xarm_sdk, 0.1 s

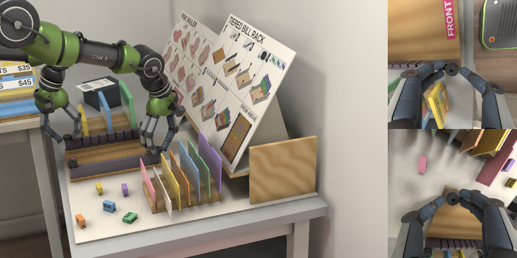R 615 -42 63, -20 -11 -97, -86 -47 23, 28, tips 0 -23 146, 12 22 146, -12 22 147. L 393 136 60, 21 -5 -98, -95 21 -22, 30, tips 0 24 146, 12 -23 147, -12 -23 147. Base. Camera 352 -1324 691, 25 88 -41, 95 -29 -5
right.set_servo_cartesian([614.9, -42.0, 62.5, 167.0, 0.0, -61.4])
right.set_gripper_position(186)
right.move_thumb(0.0, -22.6, 145.6)
right.move_index(11.5, 21.9, 146.4)
right.move_middle(-11.5, 22.2, 146.8)
left.set_servo_cartesian([393.1, 136.4, 59.7, -167.5, -0.2, -102.4])
left.set_gripper_position(199)
left.move_thumb(0.0, 23.7, 145.6)
left.move_index(11.5, -22.6, 146.9)
left.move_middle(-11.5, -23.3, 146.7)
base.move(0.0, 0.0, 0.0)

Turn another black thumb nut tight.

right.set_servo_cartesian([614.1, -41.8, 62.5, 166.9, 0.0, -43.7])
right.set_gripper_position(191)
right.move_index(11.5, 22.0, 146.4)
right.move_middle(-11.5, 22.2, 146.7)
left.set_servo_cartesian([392.9, 135.9, 60.2, -167.5, 0.0, -92.3])
left.move_thumb(0.0, 24.0, 145.6)
left.move_middle(-11.5, -23.0, 146.7)
base.move(0.1, 0.0, 0.0)
